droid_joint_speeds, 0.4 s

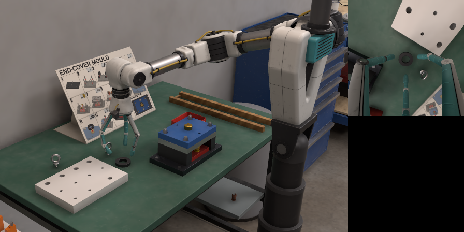R joints 72 -1 -91 78 72 -85 80, 548 167 912, 0 0 -100, 100 -1 0, 75, tips 0 -44 200, 38 22 199, -38 22 199. Torso joints 473. Base. Camera -484 1256 1735, 54 -73 -42, -79 -61 3

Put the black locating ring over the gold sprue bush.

[-0.01, 0.00, 0.00, -0.02, -0.01, 0.01, -0.01, 0.57, 0.000, 0.000, 0.000, 0.000, 0.000, 0.000, 0.000, 0.000, 0.000, 0.000, 0.000, 0.000, 0.000]
